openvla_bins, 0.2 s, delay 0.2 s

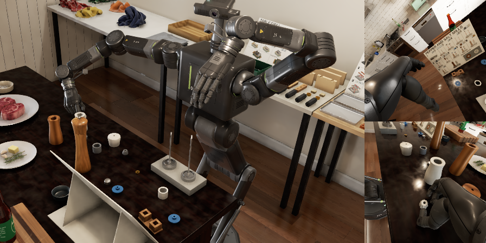R -487 -37 1994, 37 78 51, 6 52 -85, 19, tips 17 23 106, 17 71 108, 7 43 74, -10 40 67, -21 39 59. L 75 -79 1224, -7 85 52, 68 -34 65, 96, tips 15 12 123, 21 -106 124, 4 -106 125, -13 -107 122, -28 -104 102. Base. Camera 1056, 7 -85 -52

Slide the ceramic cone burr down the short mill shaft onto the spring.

127 133 131 128 128 128 51 128 128 128 128 128 128 128 128 128 128 128 128 128 128 128 128 128 128 128 128 128 255 128 128 128 128 128 128 128 128 128 128 128 128 128 128 128 128 128 128
